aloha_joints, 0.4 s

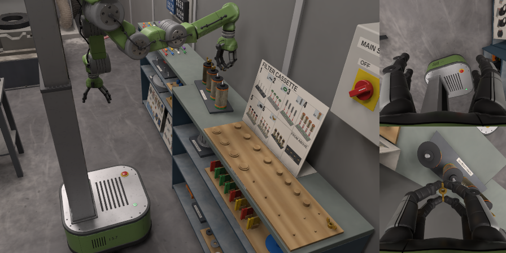R joints -14 38 43 24 133 131 22, 645 -59 953, 0 0 -100, -56 83 0, 0, tips 18 -7 146, 18 7 146, -18 8 146, -18 -7 146. L joints 92 -10 -10 98 28 -93 94, 74 433 606, 0 0 -100, 93 -36 0, 126, tips 18 74 147, 18 -74 147, -18 -74 147, -18 74 147. Torso joints 709. Base. Camera -78 -1370 1622, 32 76 -57, 93 -37 3
[1.608, -0.178, -0.178, 1.710, 0.489, -1.621, 1.646, 1.00, 0.018, 0.074, 0.147, 0.018, -0.074, 0.147, -0.018, -0.074, 0.147, -0.018, 0.074, 0.147, -0.241, 0.655, 0.743, 0.414, 2.315, 2.279, 0.391, 0.00, 0.018, -0.007, 0.146, 0.018, 0.007, 0.146, -0.018, 0.008, 0.146, -0.018, -0.007, 0.146, 0.709, 0.000, 0.000, 0.000]

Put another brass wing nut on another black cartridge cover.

[1.606, -0.179, -0.178, 1.710, 0.488, -1.621, 1.648, 1.00, 0.018, 0.074, 0.147, 0.018, -0.074, 0.147, -0.018, -0.074, 0.147, -0.018, 0.074, 0.147, -0.281, 0.534, 0.814, 0.481, 2.305, 2.302, 0.426, 0.00, 0.018, 0.003, 0.141, 0.018, -0.008, 0.139, -0.018, -0.007, 0.139, -0.018, 0.009, 0.138, 0.709, 0.000, 0.000, 0.000]
